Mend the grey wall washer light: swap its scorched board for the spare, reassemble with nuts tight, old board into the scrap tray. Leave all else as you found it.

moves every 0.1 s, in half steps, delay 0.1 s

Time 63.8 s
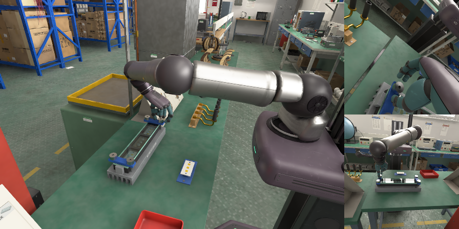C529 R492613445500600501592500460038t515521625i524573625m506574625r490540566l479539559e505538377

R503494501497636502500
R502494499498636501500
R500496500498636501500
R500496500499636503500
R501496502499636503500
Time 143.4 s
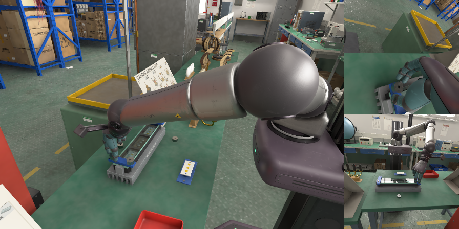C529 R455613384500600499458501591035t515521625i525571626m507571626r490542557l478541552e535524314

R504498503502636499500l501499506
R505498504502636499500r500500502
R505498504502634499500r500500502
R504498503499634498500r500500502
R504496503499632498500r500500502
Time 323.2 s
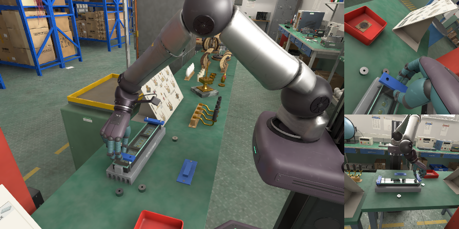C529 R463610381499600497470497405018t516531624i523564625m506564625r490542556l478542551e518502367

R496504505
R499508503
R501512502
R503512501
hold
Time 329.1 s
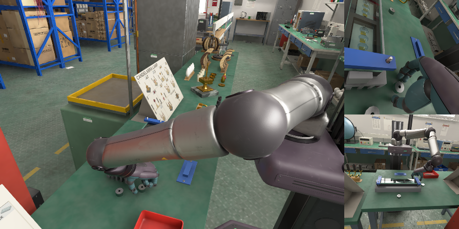C529 R481633368500600500577500564034t515522624i524571626m506571625r490540566l479539559e530536314

Rt500503500i500494500m500495500
Rt500503500i500494500m500495500
Rt500503500i500494500m500495500
Rt500503500i500494500m500495500
Rt500504500i500494500m500495500
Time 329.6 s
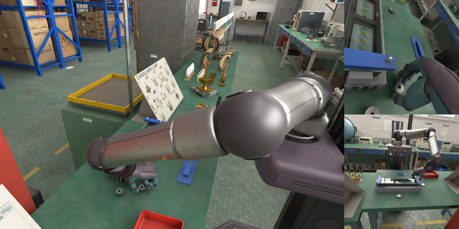C529 R481633368500600500577500564022t515526624i524562626m506563625r490540566l479539559e530536314

Rt500499500i500499499m500495500
Rt500503500i500497499m500499500
Rt501510498i499494498m500497498r500501498l500500499
Rt502517496i499492498m500495497r500500497l501500497
R503490501t501513496i499494498m500496497
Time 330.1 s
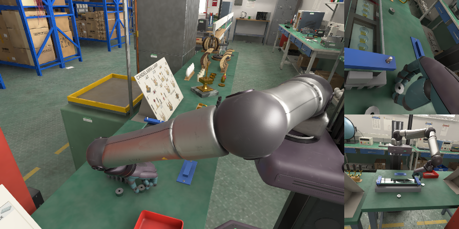C529 R481633368500600500577500564018t515527624i524559626m506560625r490540565l478539559e530536314

R503472501t501513497i499492498m500494498r500500497
R501444502i498492498r500500497l501501497
R501416502500498500500
R498400505500482500500r500500497
R493400513500456500500r500501497l500500498e549464468
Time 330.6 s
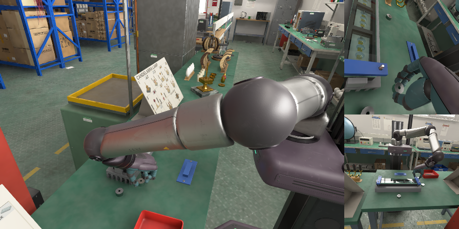C529 R481623368500600500576500565017t515527624i524559626m507560625r490540560l479540555e532531314

R486416519500428500500e561490453
R480442522500408500500t501514496r500501498l500500498e568518442
R477462524500398500500t502516496i498491497m499493497l500501498e566508450
R476474527500394500500t502518495r499501498e560500460
R474476528503392501500i498490496m499492496e551476476
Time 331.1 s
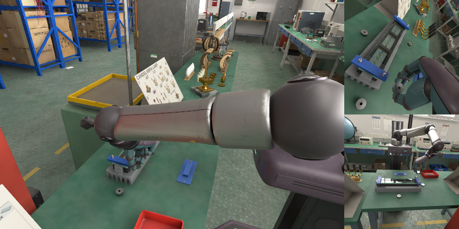C529 R477609371500600499529501596017t515527624i524559626m506560625r490541557l479541552e544527306

R474478528503390501500r499501499l500501499e537444498
R476480527501390502500r500502499
R477484529501392502500
R481500524501408502500
R486522517502436503500
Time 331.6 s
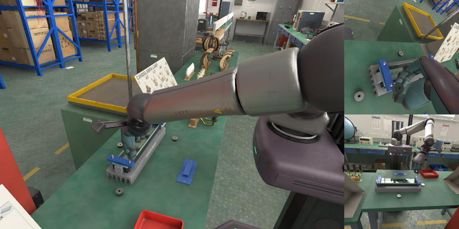C529 R471605377502600499451501587016t515528624i524559626m506559625r490543556l478542551e550513308

R493530508500462504500
R497522504
hold
R503502501
R503500501500500500500t501518495m500493498
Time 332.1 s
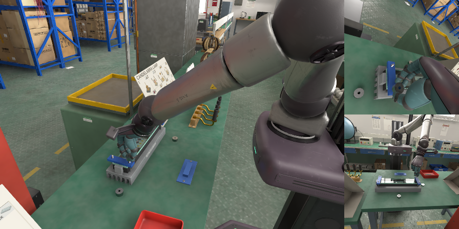C529 R470609379500600500433500574016t515528624i524559626m506559625r490543556l478542551e545501319

hold
R501498502
hold
R501498502
R499500503
R499506503
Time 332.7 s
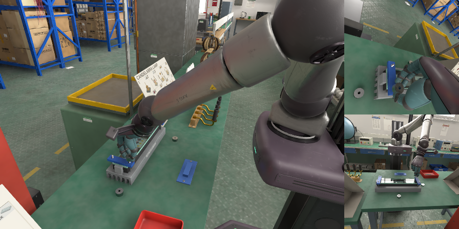C529 R470609379500600500433500574017t515528624i524559626m506560626r490543556l478542551e545501319

R501512502
R501514502
R503514501
hold
R503504501
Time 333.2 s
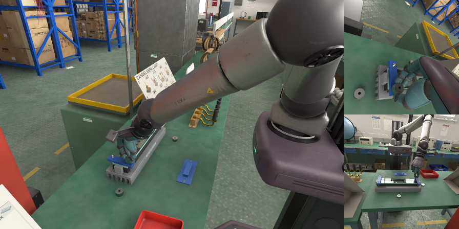C529 R469612379500600500433500574017t515528624i524559626m506560626r490543556l478542551e543503320

R503500501
hold
hold
R504500503500540500500
R503500501500580500500m500492496
R502500499500612500500e509672404
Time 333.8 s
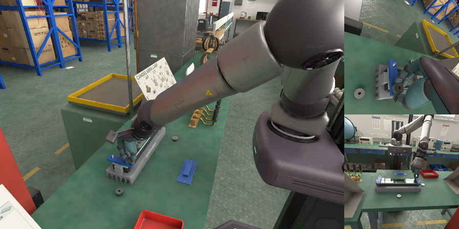C529 R469612379500600500436501577017t515527624i524559626m506559626r490543556l478542551e543505317

R502498499500626500500
R503498501500634500500
R503500501502638499500
R502500499502640499500
R502498499502640499500
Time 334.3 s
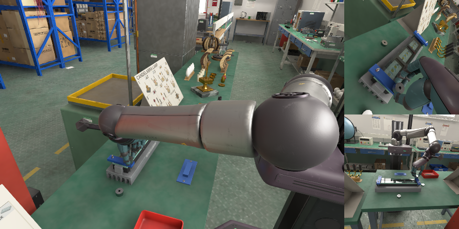C529 R469612379500600499521501598017t513528624i524559626m506561626r490543556l478542551e539535307

R502498499500638500500t505517495i498491497m500490496
R502498499499638498500
R500500500497638499500
R501500502497638499500e431464618
R501498502498638501500e442430626
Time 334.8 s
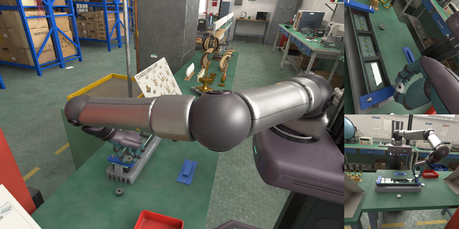C529 R470612379500600501590500543017t514529624i524560626m506561626r490543556l478542551e520540326

R499498503498638501500e459414623
R499498503498640501500
R499498503498640501500
R501498502498640501500
R501498502499640503500
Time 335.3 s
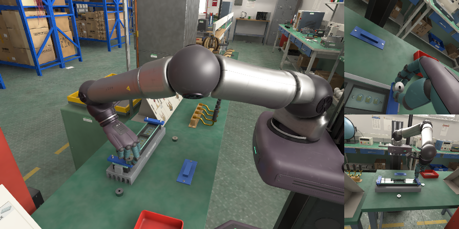C529 R470613379500600501579500438017t515529624i524560626m506561626r490543556l478542551e512527347

R499498503499640503500
R499498503499640503500
R502498504498638501500
R502498503498638501500
R502498503500638500500
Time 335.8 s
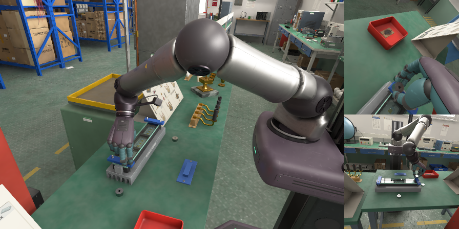C529 R469613378500600500488500401017t516529624i524560626m506560626r490543556l478542551e516515348

R504498503501638502500e555454435
R504498503501638502500
R504498503501636502500
R505498502500636500500e578472418
R505498502500636500500t500518495i498489497
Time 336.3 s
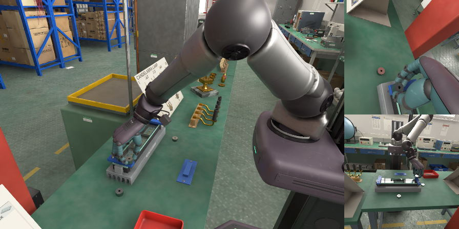C529 R469613379500600500409500458017t516528624i524560626m506560625r490543556l478542551e527505336

R504498500501604502500
R504498500503560501500
R504498500
R504498500502506499500
hold
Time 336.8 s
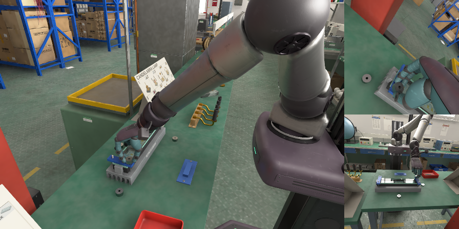C529 R469612379500600500403500524017t515529624i524560627m506560626r490543556l478542551e538500327

hold
Rt501511497i499492497m500493497
Rt500502499i500498499m500498499
Rt500498500i500502500m500501500
R502498499502488499500t500496500i499503500m500503500e495506498
R502498499501454497500t500493500i500508499m500507499r500499501l500500501
R502498499499416498500t500490500i500514498m500513498r500498504l500499504e454524528
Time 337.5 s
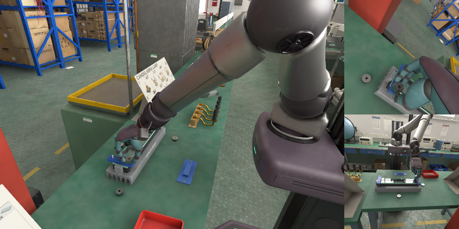C529 R470612379500600500403500524021t515527624i524563627m507563626r490543556l478542551e539500327

R501496502500390500500t500495500i499512499l501497504
R501498502498380501500i499505500m500505500r500498507l500499504
R501496502498378501500t500501500r500499505e433530569
R504498503498380501500i500498500m500498501r500500504l500500502
R505498502498380501500r500500502
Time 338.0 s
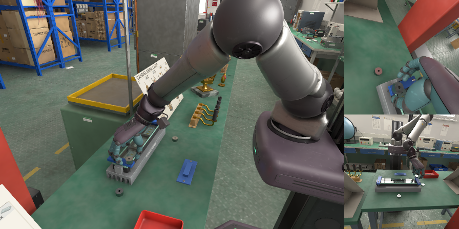C529 R469612379500600501411501454040t515520624i523575626m507575625r490540563l478540555e527505336

R505498502497380499500i500499500r500500502l500500502
R504498503497378499500r500500502l500500502e452548549
R504498503499378498500
R504498503499374498500
R504498503499370498500l501500501
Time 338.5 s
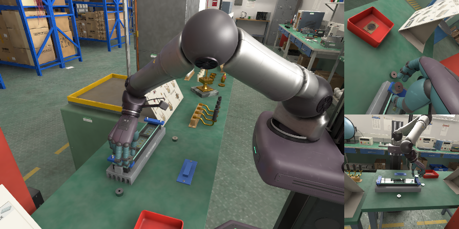C529 R469612379500600501480501402038t515520624i523573626m507573626r490540566l478540558e517514347

R502498503499368498500
R502498503499368498500
R503500501499370498500l500499501
R503500501499370498500
R502498499500370500500
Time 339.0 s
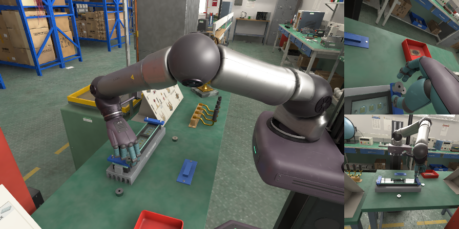C529 R470612379500600500569501428038t515520624i523573626m507573626r490540566l479539559e512524349

R501498502500368500500e519528435
R502498499500368500500
R503498501502368499500
R502498499502368499500e556502403
R503498501502368499500e571520385
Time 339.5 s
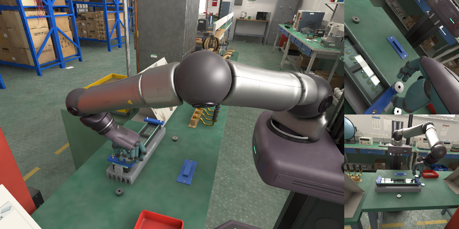C529 R470612379499600499599501516038t515520624i523573626m507573626r490540566l478539560e516528336

R503498501502368499500e586534375
R503496501503368501500e594530381
R501496502501368502500e599514397
R501496502501368502500
R502498503502368503500
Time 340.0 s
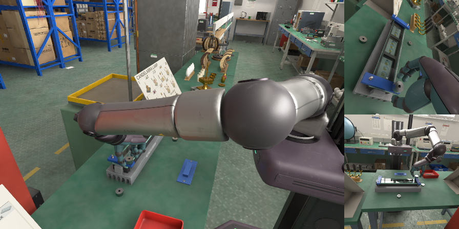C529 R470612378501600499542501591038t515520624i523573626m507573626r490540566l478539560e533531312

R504498503502368503500
R504500503502368503500
R505498502502376503500
R505496502502414503500
R504494500500454504500
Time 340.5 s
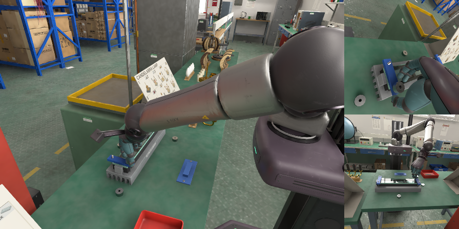C529 R469613379502600499449502586038t515520624i523573626m507573626r490540566l478539560e544511313

hold
hold
hold
hold
Rt500504500i500495500m500494500
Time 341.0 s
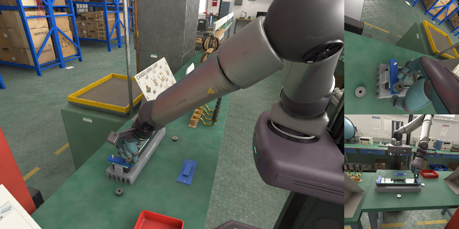C529 R470612379500600500432500574038t515520624i523573626m507573626r490540566l478539560e543502321

R502498504500502500500
Rt500504500i500494500m500494500
Rt500504500i500494500m500494500
R503500501501502502500t500504500i500494500m500494500
Rt500504500i500494500m500494500
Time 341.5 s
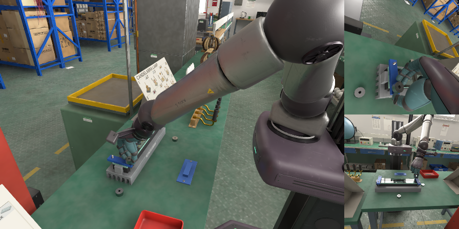C529 R470612379501600500433500574025t515525624i523565626m507565626r490540566l478539560e543502321

Rt500504500i500494500m500494500
R503498501498510501500t500504500i500499499m500499499
R503500501497544499500t500504499i500497499m500497498
R503500501499586498500t501510497i499494498m499494497r500500498l501501498
R502498499500616500500t502516495i499491497m499490496r500500497
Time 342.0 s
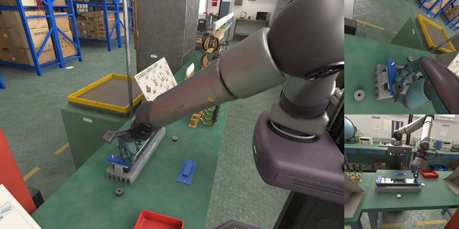C529 R470613379500600499445501583020t515528624i524562626m507562625r490540566l478539560e544506317

R502498499503630501500t503517495i498491497l501500497
R500498500503636501500i498490497r500500497l501500497
R501498502502638499500r500500497
R501498502500638500500r500500497l500500498
R501498502500638500500r500500497l500500498
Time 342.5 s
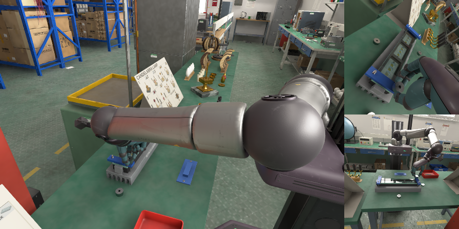C529 R470613379499600500536500593017t513529624i524561625m506561625r490540561l479539556e538535308

R501498502500638500500
R501498502499640498500t505516496r500501497l500501498
R502498503497640499500
R502498504497638499500e433462619
R502498504496638502500r499501498l500501498e446426626
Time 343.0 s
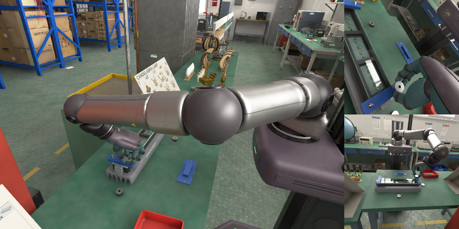C529 R470613379500600502598500518017t514529624i524561626m506561625r490541558l479540553e519540327

R502496504496638502500
R502496504498638501500
R502496504497640499500t504517495r500502499l500501499
R502498504498640501500
R502498504498640501500
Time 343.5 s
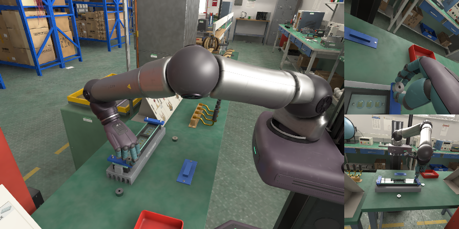C529 R470613378501600501568500426017t514529624i524561626m506561625r490543556l478542551e512528346

R502498504498640501500
R502498503498640501500
R502496503499640503500
R502496503499640503500
R502498503501640502500e551448447
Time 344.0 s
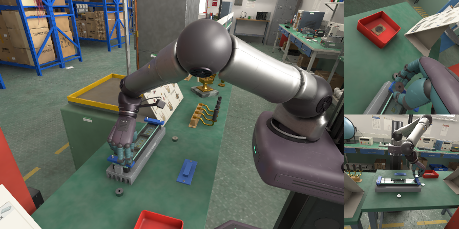C529 R469613378501600500473500404017t514529624i524561626m506560625r490543556l478542550e516517347

R504498503501640502500
R504498503501638502500e568460421
R504498503501638502500
R504498503501640502500e580470417
R505498502501632502500
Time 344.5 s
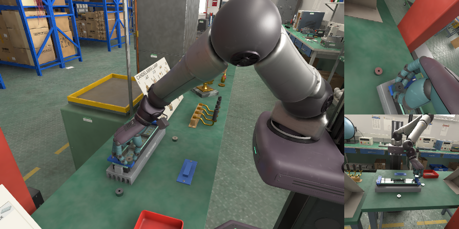C529 R469613379501600500404501472017t514528624i524561625m506560625r490543556l478542550e528507333

R505496502501594502500t505518495m500493498e555478456
R505496502501552502500
hold
hold
hold
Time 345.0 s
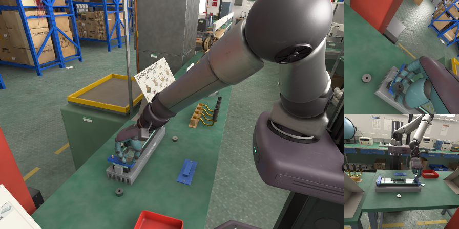C529 R469613379500600500403500524017t515529624i524561626m506561626r490543556l478542550e538503324

hold
Rt502509498i499495499m500496499
R503498501500498500500t500499500i500499500m500499500
R503496501t500498500i500502500m500502500
R503496501500492500500t500496500i500504500m500504500
R503496501500458500500t500490500i500512499m500513499r500499502l500499501
R503498501500418500500t500491500m500513498r500496504l501498505
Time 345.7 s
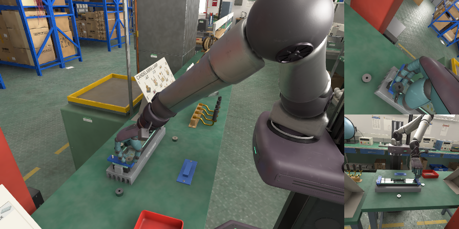C529 R470613379500600500403500522022t515527624i524564626m506563626r490543556l478542550e538503324

R502498504500390500500t500496500i500507500m500509499r500499505l500498504e436528554
R502498504498380501500m500502500r500499503l501498506
R502498504498378501500m500498500r500501505e429532574
R505496504498378501500m500498500l501499504
R505498504497378499500
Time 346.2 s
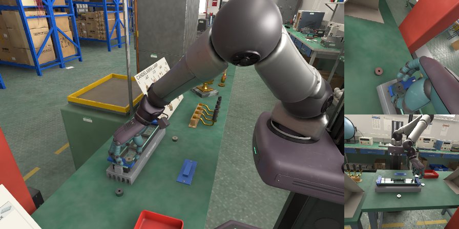C529 R469612378500600501412500452039t515520624i524574626m506574625r490541561l479539557e527507335

R505498504497378499500r500500502e446544560
R505498504499376498500
R505498504499374498500r500499501
R504500503499372498500r500499501
R504500503499370498500
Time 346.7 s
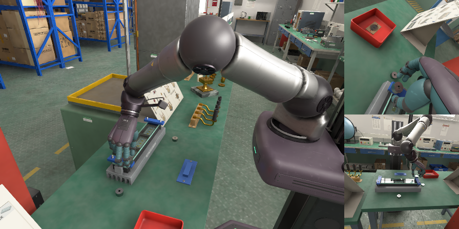C529 R469612379500600501484501401038t515520624i524574626m506573625r490541565l479539559e516516346

R504500503499370498500
R504498503499370498500
R501498502499370498500e493532492
R501498502500370500500
R501498502500370500500
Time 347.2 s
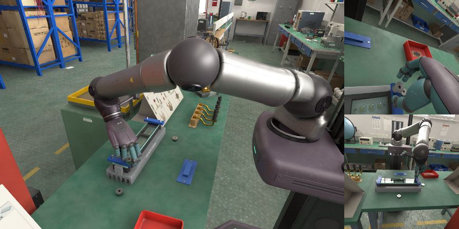C529 R470612379500600500572500430038t515520624i524574626m506573625r490540566l479539559e512525348

R501498502500370500500
R502498499502368499500e532516418
R502498499502368499500
R502498499502368499500e559506396
R503498501500368500500e576522380
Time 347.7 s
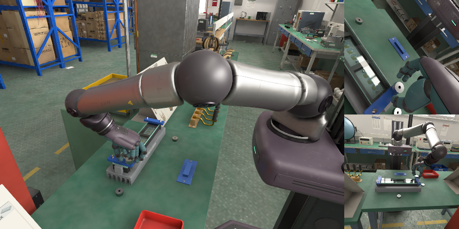C529 R470612379500600500598500520038t515520624i524574626m506573625r490540566l479539559e517528335

R503498501500368500500e589532375
R503498501503368501500e597528382
R501496502504370503500e597508403
R501496502502370503500e593494421
R501496502502372503500
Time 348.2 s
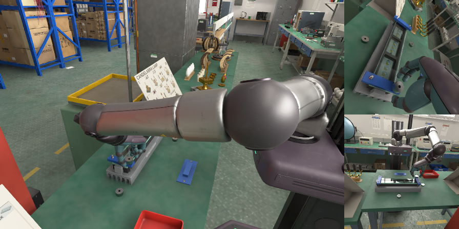C529 R470613379501600499539501592038t515520624i524574626m506573625r490540566l479539559e534531312

R504498503502372503500
R504498503502374503500
R505500504502380503500
R504496503502416503500
R503494501502454503500
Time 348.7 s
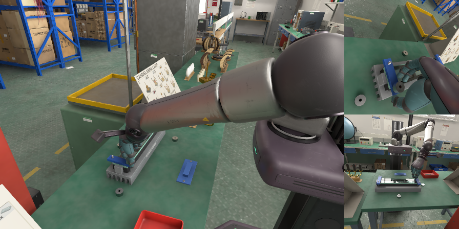C529 R470613379502600499449502586038t515520624i524574626m506573625r490540566l479539559e544512312

hold
R504498500499496503500
hold
hold
hold
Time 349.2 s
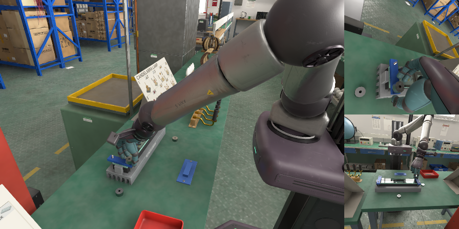C529 R470613379500600500432500574038t515520624i524574626m506573625r490540566l479539559e543502320

Rt500505500i500493499m500495500
R501498502500502500500
Rt500505500i500494500m500495500
R501498502500502500500t500504500i500495500m500495500
Rt500504500i500496500m500495500
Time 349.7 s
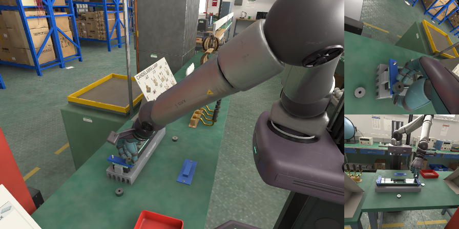C529 R470613379500600500433500574028t515525624i524567625m506569625r490540566l479539559e543503320

R503498501500502500500t500504500i500494500m500495500
Rt500505500i500495500m500495500
R503498501500510500500t501500500i500495500m500495500
R504500503500542500500t500502499i499498499m500499499
R504500503500580500500t501509497i499496498m500497498r500500499
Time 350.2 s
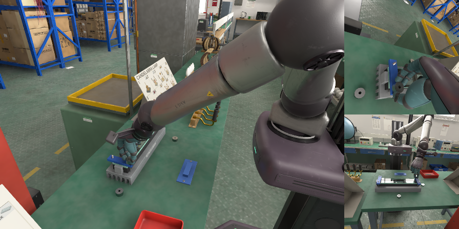C529 R470613379500600500435500576019t515528625i525562626m506562626r490540566l479539559e543504319

R502498499500612500500t501516496i498494498m500496498r500500497l500500498
R502496499501628502500t502517496i498492498m500494498l501500497
R503498501503636501500t503517495i498491497m499493497r500500497
R504498503502638499500r500500497l501501497
R502498503502638499500r500500497
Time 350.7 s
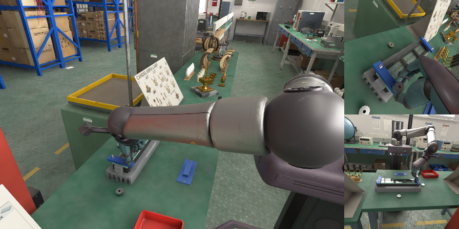C529 R470613379499600500505501600017t513530624i524562626m506562625r490540563l479539557e542533305

R502498503499638498500i498490497r500500497l500500498
R502498503499638498500r500500497l500500498
R502498503497638499500
R502498503497638499500e421490613
R502498503498638501500r500501498l500501498e432456620
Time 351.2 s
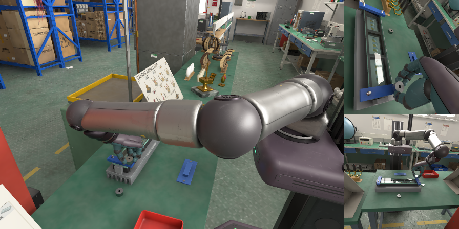C529 R469613379500600501588500548017t514530624i524562626m505562625r490540559l479539553e523541322

R502496503498638501500e443430625
R502496504496638502500e461416620
R502496504496638502500r499501499l500501499e477424599
R502496504496638502500
R501496502496640502500
